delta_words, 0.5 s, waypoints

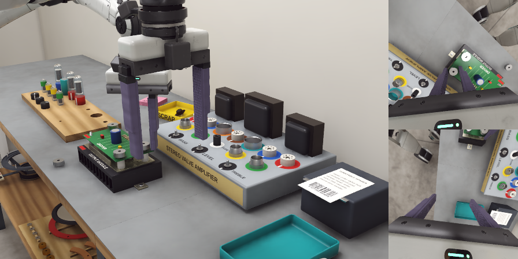R -46 272 651, 0 100 0, 82 0 57, 108. L -122 382 901, 0 100 0, -99 0 14, 35. Camera 1288, -1 36 93, 100 3 0

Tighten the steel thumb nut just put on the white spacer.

R right 0 tipaway 0 L left 1 ccw 37 close 35
